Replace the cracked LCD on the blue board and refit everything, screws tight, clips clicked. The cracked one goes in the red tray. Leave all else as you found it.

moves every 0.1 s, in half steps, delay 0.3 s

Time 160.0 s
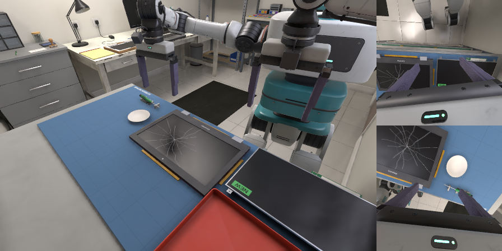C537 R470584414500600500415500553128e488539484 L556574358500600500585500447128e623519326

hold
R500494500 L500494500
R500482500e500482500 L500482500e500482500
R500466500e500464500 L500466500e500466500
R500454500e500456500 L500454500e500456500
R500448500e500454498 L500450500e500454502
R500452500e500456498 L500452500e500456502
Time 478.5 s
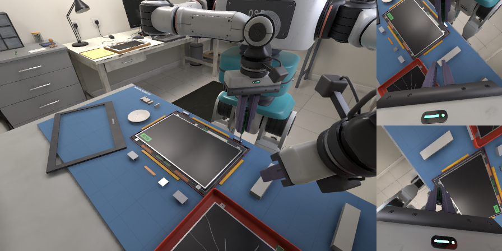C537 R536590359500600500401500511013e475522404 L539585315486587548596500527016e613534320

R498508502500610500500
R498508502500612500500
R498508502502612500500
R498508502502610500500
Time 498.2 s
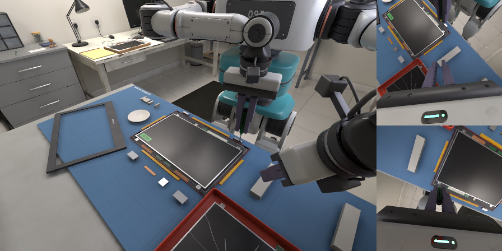C537 R536591359500600500423500564013e475524404 L539585315486587548596500527016e613534320

R500506500500612500500
R500506500500612500500
R500506500500614500500
R500506500500614500500
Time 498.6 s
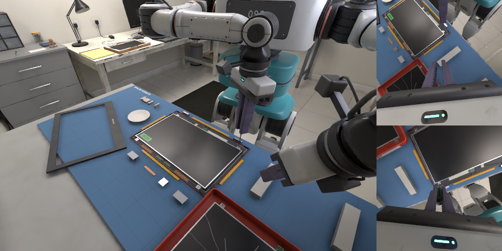C537 R536591359500600500495500600013e475524404 L539585315486587548596500527016e613534320

R500504500500612500500
R500504500500612500500
R500504500500612500500
R500504500500612502500
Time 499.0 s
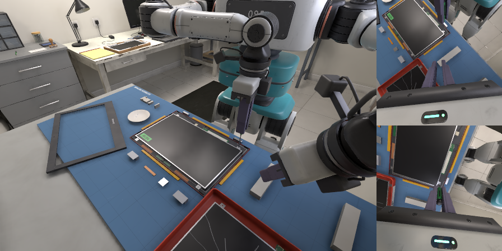C537 R536591360500600501571500570013e475523404 L539585315486587548596500527016e613534320

R500504500500612502500
R500504500500612500500
R500504500500612500500
R500504500500614500500
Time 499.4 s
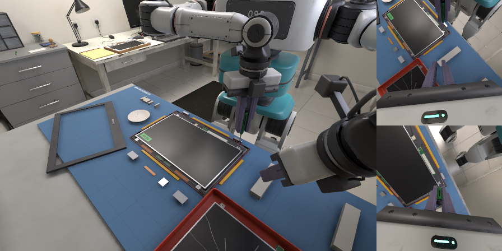C537 R536591360500600501600500494013e476522404 L539585315486587548596500527016e613534320

R502504500500614502500
R500504500500612502500
R500504498500612500500
R500504498500612500500
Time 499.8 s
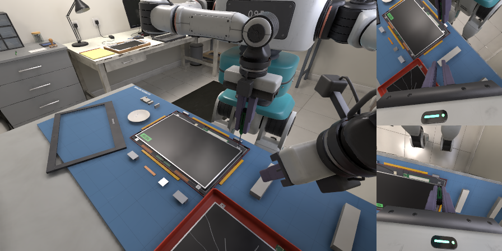C537 R536591360500600500562500422013e476521404 L539585315486587548596500527016e613534320

R500504498500606500500
R500504500500568500500
hold
hold
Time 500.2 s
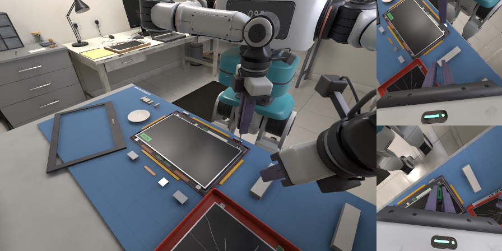C537 R536591359500600500485500401013e476519404 L539585315486587548596500527016e613534320

R500504500500502500500
hold
hold
R500498500
R500492500500494500500
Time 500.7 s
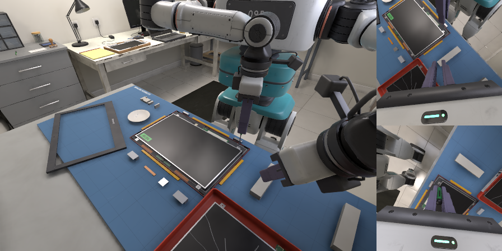C537 R536591359500600500466500406013e476519404 L539585315486587548596500527016e613534320

R500490500500454500500
R500494500500412500500
R500500500500394500500
R498500500500390500500
R498500500500390500500
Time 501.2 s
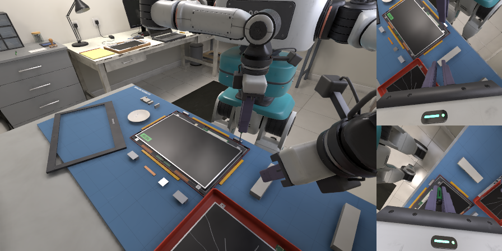C537 R536589359500600500499500400013e476519404 L539585315486587548596500527016e613534320

R500500502500390500500
R500500502500388500500
R500500500500388500500
R498500498500390498500
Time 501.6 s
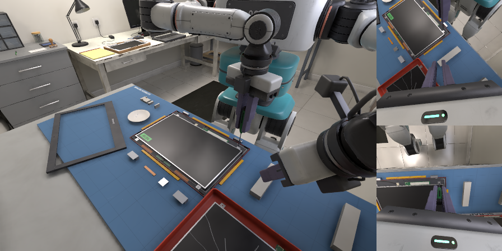C537 R536589360499600500573501432013e476520404 L539585315486587548596500527016e613534320

R498500500500390500500
R498500500500390500500
R500500500500388500500
R500500500500388500500
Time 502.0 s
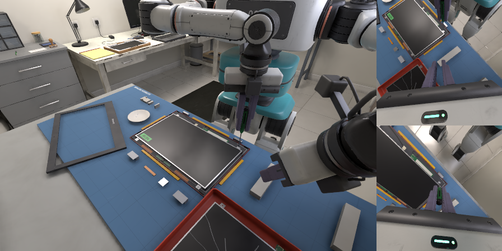C537 R536589360500600500600500508013e475522404 L539585315486587548596500527016e613534320

R500500500500390500500
R500500498502390500500
R500500498502390500500
R500500500500390500500
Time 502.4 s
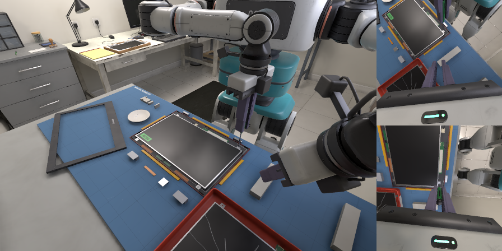C537 R536589360500600500560500580013e475523404 L539585315486587548596500527016e613534320

R500500500500388500500
R500500498500388500500
R500500498500390500500
R500500500500390500500
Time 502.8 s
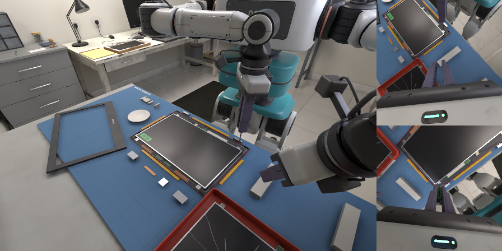C537 R536589359500600500481500598013e475524404 L539585315486587548596500527016e613534320

R502500500500388500500
R502500500500388500500
R500500500500390500500
R500500500500390500500
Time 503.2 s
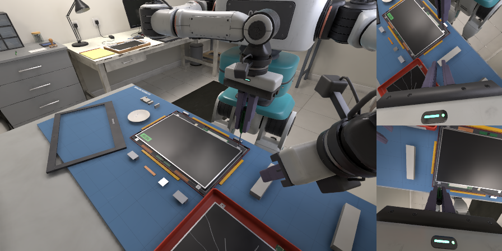C537 R536589359500600500415500552013e475524403 L539585315486587548596500527016e613534320

R502500500500390500500
R502500500500390500500
R500500500500396500500
R500500500500434500500
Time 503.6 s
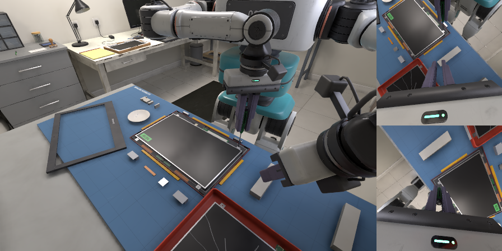C537 R536589359500600500404500472013e476525403 L539585315486587548596500527016e613534320

hold
hold
R500500500500500500500
hold
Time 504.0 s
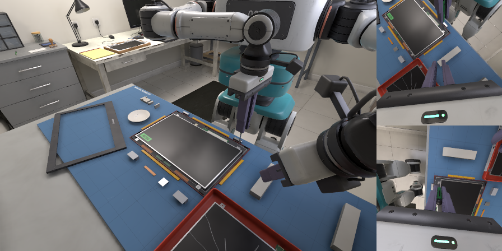C537 R536589359500600500429500429013e476525403 L539585315486587548596500527016e613534320

hold
R500506502
R500512502500506500500
R500508500500544500500
R498502500500586500500
R498502500500604500500
R498502500500608500500
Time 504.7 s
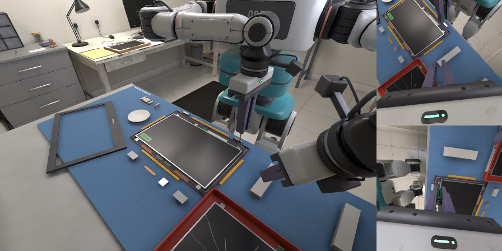C537 R536591359500600500425500434013e475526403 L539585315486587548596500527016e613534320

R498502500500608500500
R498502500500608500500
R500502500502608500500
R500502500502608500500
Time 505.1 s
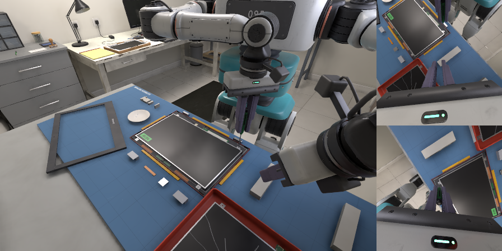C537 R536591359500600500400500505013e475525404 L539585315486587548596500527016e613534320

R500502500500608500500
R498502502500608500500
R498502502500608500500
R500502502500608500500
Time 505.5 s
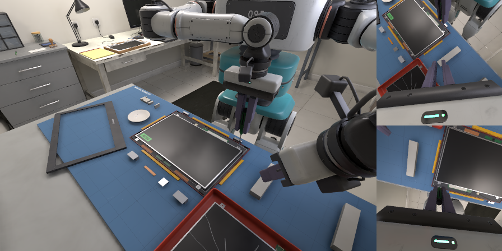C537 R536591359500600501434500576013e475525404 L539585315486587548596500527016e613534320

R500502502500608500500
R500502500500608500500
R500502500502610500500
R500502500500602500500
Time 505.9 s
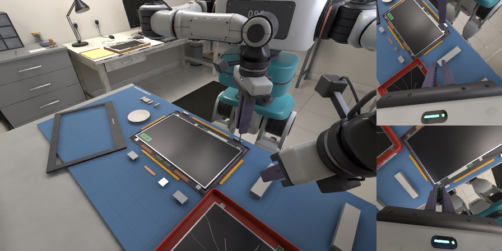C537 R536591360500600500510500600013e475524404 L539585315486587548596500527016e613534320

R500502502500562500500
R500502500500522500500
hold
hold
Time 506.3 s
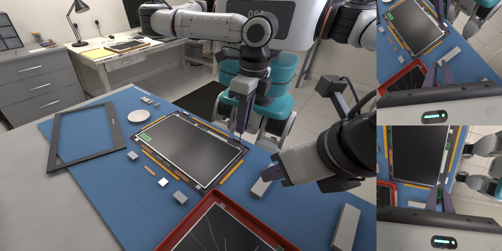C537 R536591360500600500575500566013e475524404 L539585315486587548596500527016e613534320

R500508500
R500512502500506500500
R500512502500536500500
R500512502502568500500
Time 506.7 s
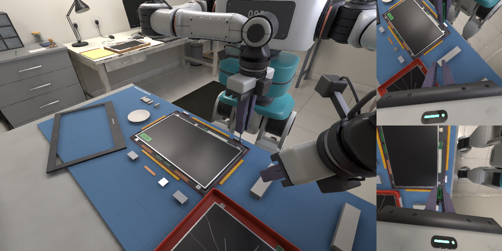C537 R536591360500600500578500563013e475524404 L539585315486587548596500527016e613534320

R500512500502584500500
R500512500502588500500
R500512502500588500500
R500512502500588500500
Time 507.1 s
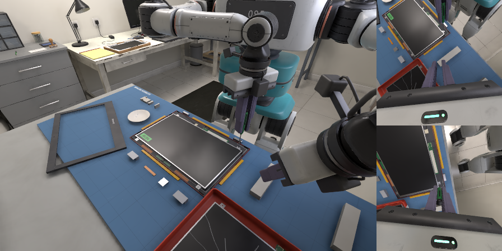C537 R536591360500600500597500525013e475523404 L539585315486587548596500527016e613534320

R500512500502588500500
R500512500502590500500e502514498
R500512500502590500500e504508497
R500512500502588500500e500506500
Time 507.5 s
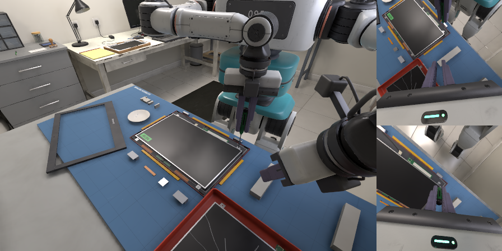C537 R536591360500600500592500461013e475523404 L539585315486587548596500527016e613534320

R500512500502588500500
R500512500500584500500
R500512502500554500500
hold
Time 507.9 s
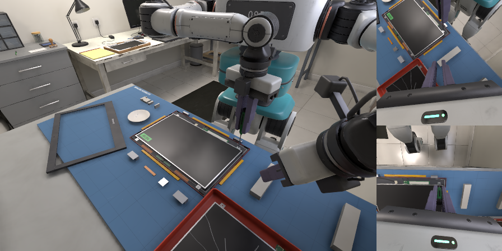C537 R536591360500600500549500413013e475523404 L539585315486587548596500527016e613534320

R500512500502504500500
hold
hold
R500512500502538500500
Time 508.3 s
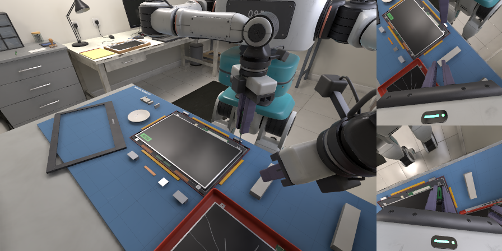C537 R536591360500600500528500404013e475523404 L539585315486587548596500527016e613534320

R500512500502574500500
R500512500500588500500
R498512500500582500500
R498512500502552500500
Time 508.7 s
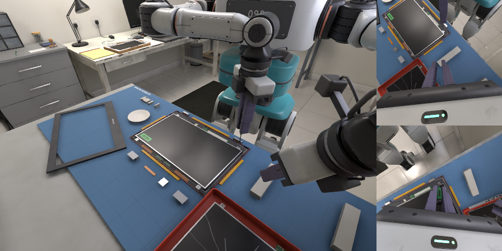C537 R536591359500600500502500400013e476523404 L539585315486587548596500527016e613534320

R500512500502520500500
hold
R500512502500502500500
hold
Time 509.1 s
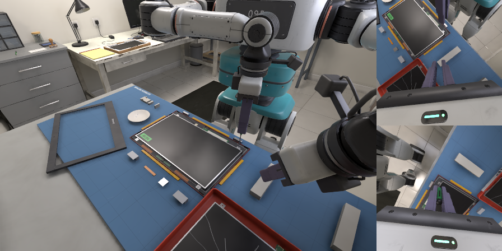C537 R536591359500600500464500407013e476522404 L539585315486587548596500527016e613534320

hold
R500502500
R500492500
R500478500
R496468503500496500500
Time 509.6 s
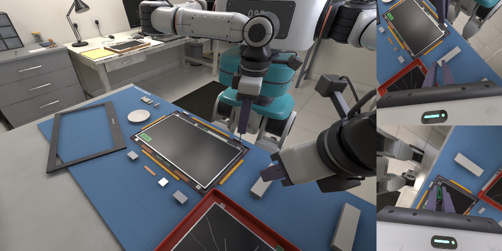C537 R536591359500600500463500407013e475522404 L539585315486587548596500527016e613534320

R481462509500484500500
R464462517500470500500
R436476534500462500500
R414490545500460500500
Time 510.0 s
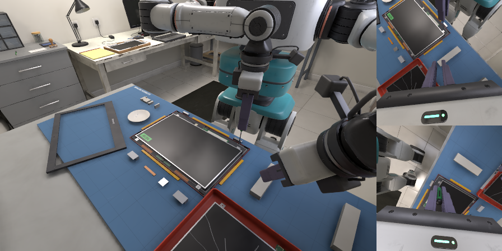C537 R535586360500600500465500406013e474519405 L539585315486587548596500527016e613534320

R402498551502460500500
R402500551502462502500
R402500551502462502500
R402500551502462502500
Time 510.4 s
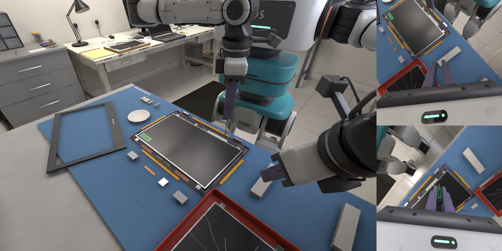C537 R520581368500600499493499400013e459519417 L539585315486587548596500527016e613534320

R402500551500462500500
R404500550500462500500
R402500551502460502500
R402500551502460502500
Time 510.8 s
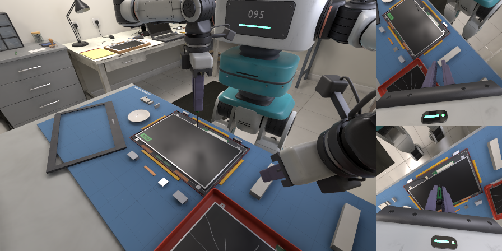C537 R499581379500600500521500402013e446521436 L539585315486587548596500527016e613534320

R402500549500462500500
R402500551500462500500
R402498551500460502500
R404498548500460502500
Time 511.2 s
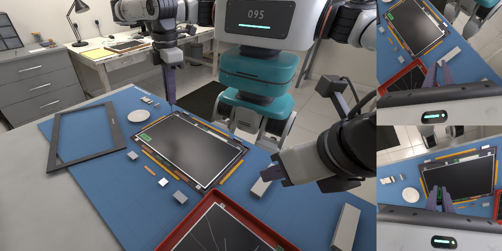C537 R477581390500600500549500413013e439523457 L539585314486587548596500527016e613534320

R404500548500460502500
R410504547500460502500e505496564
R436518534500462502500e504500544
R466530517500464500500
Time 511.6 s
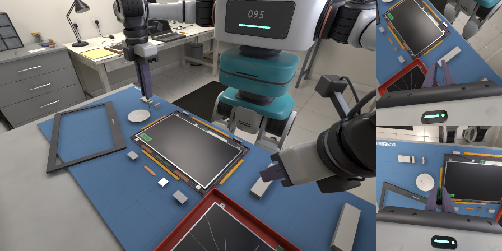C537 R456581400500600500572500431013e438525475 L539585315486587548596500527016e613534320

R487524506502476500500
hold
hold
hold
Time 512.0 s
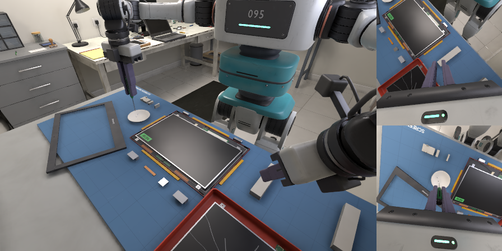C537 R444585407501600500588500452013e439526481 L539585315486587548596500527016e613534320

hold
R502514500
R502526500
R502526500
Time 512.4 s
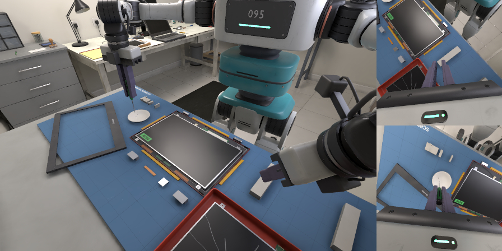C537 R444585407500600501589500454013e439526481 L539585315486587548596500527016e613534320

R500516500498500500500
hold
R500502502
R500490500
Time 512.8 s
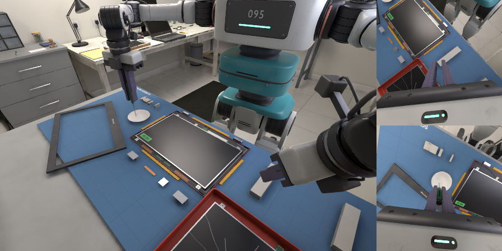C537 R444590407500600500589500454013e439527481 L539585315486587548596500527016e613534320

R500476500
R500464500
R502460500
R502474500
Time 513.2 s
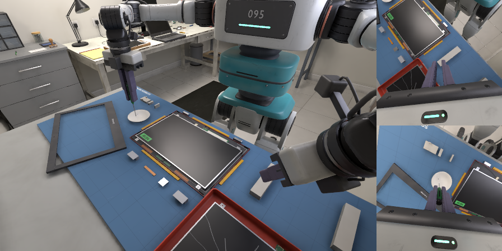C537 R444588407500600500589500454013e439527482 L539585315486587548596500527016e613534320

R500492500
hold
hold
R529496502500484500500
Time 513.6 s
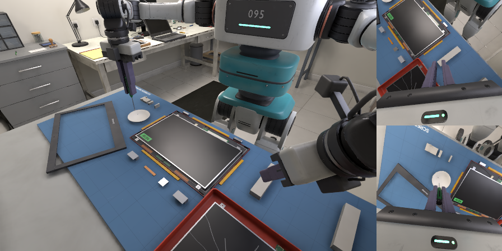C537 R444582407500600500589500454013e439525481 L539585315486587548596500527016e613534320

R561492501500468500500
R585494502500462500500
R598498504502462500500
R602502505502462500500
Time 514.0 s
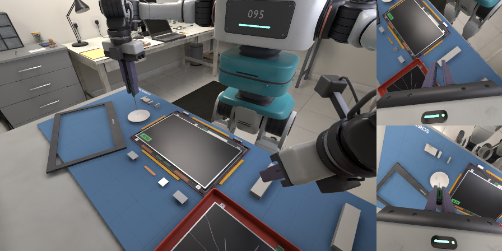C537 R451582407500600500593500464013e439525481 L539585315486587548596500527016e613534320

R602502503500460498500e499490462
R600504504500460498500
R591508503502462498500
R559524502502462498500
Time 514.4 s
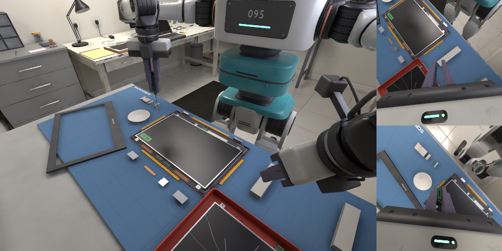C537 R472582408499600500600501493013e438524474 L539585315486587548596500527016e613534320

R522536501500458498500
R504526501500438498500
R500510500500414498500
R498500498500404500500
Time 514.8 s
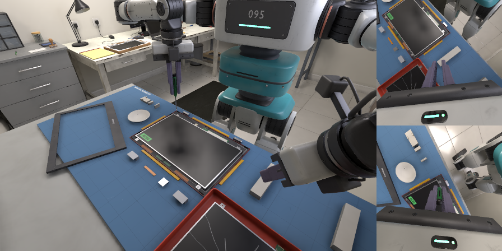C537 R485586408499600501597500524013e438526466 L539585314486587548596500527016e613534320

R498500498500404500500
R500500498500412500500e498496500
R500500500500424500500
R500498500500448500500
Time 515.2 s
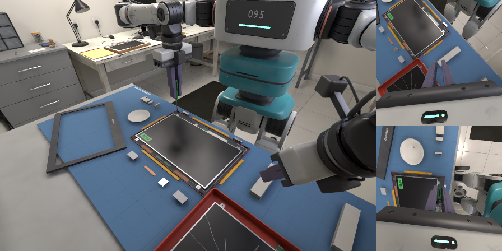C537 R485588408500600500560500580013e438528466 L539585315486587548596500527016e613534320

R500500500500470500500
R500500500500486500500
R500500500500494500500
hold
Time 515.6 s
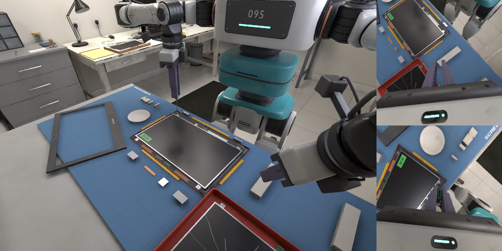C537 R485588408500600500523500597013e438527466 L539585315486587548596500527016e613534320

hold
hold
hold
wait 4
R500504500
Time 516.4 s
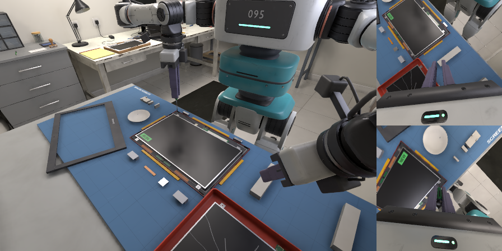C537 R485588408500600500520500598013e438527466 L539585315486587548596500527016e613534320

R500510500
R500516500
R500520500500506500500
R500514500500542500500
R500508500500584500500
R500508500500602500500
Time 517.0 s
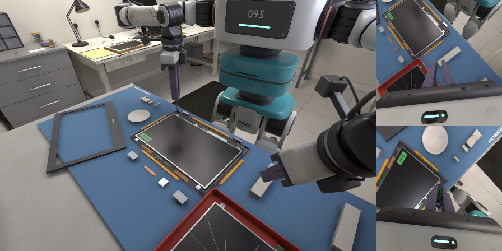C537 R485590408500600500521500598013e438529466 L539585315486587548596500527016e613534320

R500508502500606500500e499498504
R500508502500606500500e500498502
R500508500500606500500
R500508500500606500500
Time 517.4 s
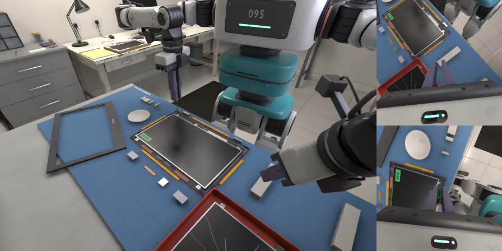C537 R485590408500600500573500569013e438529466 L539585315486587548596500527016e613534320

R500508500500606500500
R500508500500606500500e500496500
R500508500500606500500
R500508500500606500500
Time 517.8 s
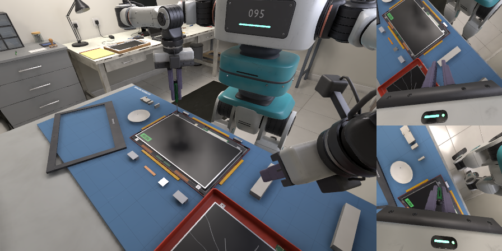C537 R486590408500600500600500497013e438529466 L539585315486587548596500527016e613534320

R500508500500606500500
R500508500500606500500
R500508498500606500500
R500508498500606500500e501498496
